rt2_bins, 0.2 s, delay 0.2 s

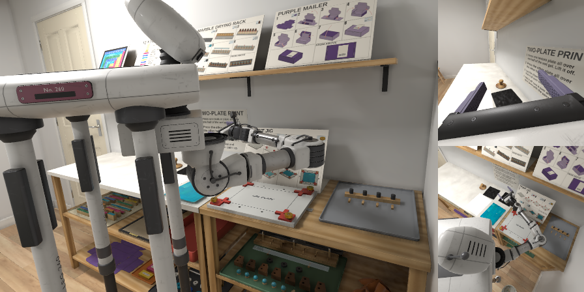R 323 634 1092, -49 87 3, 84 47 28, 110. Base. Camera 238 -739 1326, 5 97 -23, 99 -7 -7

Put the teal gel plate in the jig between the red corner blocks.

0 116 141 84 69 189 104 0 128 128 128
